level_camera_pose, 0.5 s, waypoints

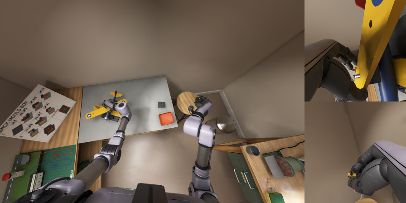R 288 573 245, -1 56 83, 97 -20 14, 0, tips 15 37 124, 21 52 125, 5 53 125, -11 45 120, -28 49 110. L -393 834 260, -73 61 -31, 46 9 -88, 54, tips 15 -12 125, 24 -82 126, 5 -80 125, -11 -40 66, -27 -38 59. Base. Camera 984, 0 93 36, 100 0 0
R572643311499556583597480514000t500500500i500500500m500500500r500500500l500500500 L402708315427561469546509412054t500500500i500500500m500500500r500500500l500500500 B500500500

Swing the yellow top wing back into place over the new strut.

Rt503519492i499483492m500492496 L402709315427561469545509411032t501489499i500509499m500509499r500500498l500500498
